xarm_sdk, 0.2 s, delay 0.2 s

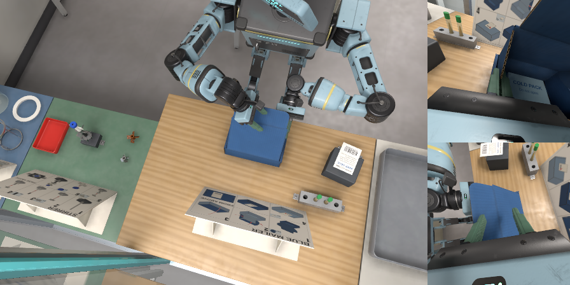R 522 19 239, -1 58 -81, 100 3 0, 58. L 504 117 105, 92 3 -40, 5 -100 2, 2. Base. Camera 1000 63 1337, -30 -16 -94, -29 95 -7
right.set_servo_cartesian([522.3, 18.9, 239.2, 179.9, -35.6, 91.5])
right.set_gripper_position(446)
left.set_servo_cartesian([504.2, 117.1, 105.0, 176.6, -66.4, 5.7])
left.set_gripper_position(16)
base.move(0.0, 0.0, 0.0)

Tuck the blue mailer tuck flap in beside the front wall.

right.set_servo_cartesian([508.6, 18.1, 217.8, 180.2, -35.1, 91.4])
right.set_gripper_position(448)
left.set_servo_cartesian([504.5, 116.7, 103.8, 176.7, -65.6, 5.6])
left.set_gripper_position(1)
